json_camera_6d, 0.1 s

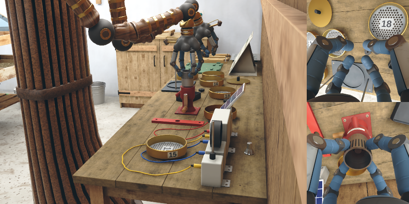R 163 -141 1665, 3 96 29, 95 -12 29, 52, tips 0 -35 178, 35 0 178, 1 36 178, -36 0 178. L 320 -279 1955, 43 80 42, 43 23 -88, 32, tips 0 27 178, 25 0 177, 0 -24 177, -24 0 177. Camera 555, -4 -96 -29
{"right": {"position": [0.163, -0.141, 1.665], "rotation": [-0.312, -0.265, 0.912, 0.949, -0.122, 0.289], "gripper": 0.052, "thumb": [0.000, -0.035, 0.178], "index": [0.035, 0.000, 0.178], "middle": [0.001, 0.036, 0.178], "ring": [-0.036, 0.000, 0.178]}, "left": {"position": [0.320, -0.279, 1.955], "rotation": [0.796, -0.555, 0.242, 0.426, 0.230, -0.875], "gripper": 0.032, "thumb": [0.000, 0.027, 0.178], "index": [0.025, 0.000, 0.177], "middle": [0.000, -0.024, 0.177], "ring": [-0.024, 0.000, 0.177]}}

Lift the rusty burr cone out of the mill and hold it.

{"right": {"position": [0.164, -0.144, 1.665], "rotation": [-0.690, -0.188, 0.699, 0.722, -0.232, 0.651], "gripper": 0.037, "thumb": [0.000, -0.016, 0.168], "index": [0.009, -0.001, 0.164], "middle": [0.000, 0.009, 0.164], "ring": [-0.009, 0.000, 0.164]}, "left": {"position": [0.320, -0.279, 1.955], "rotation": [0.796, -0.556, 0.241, 0.426, 0.230, -0.875], "gripper": 0.026, "thumb": [0.000, 0.027, 0.179], "index": [0.028, 0.000, 0.179], "middle": [0.000, -0.027, 0.179], "ring": [-0.027, 0.000, 0.179]}}
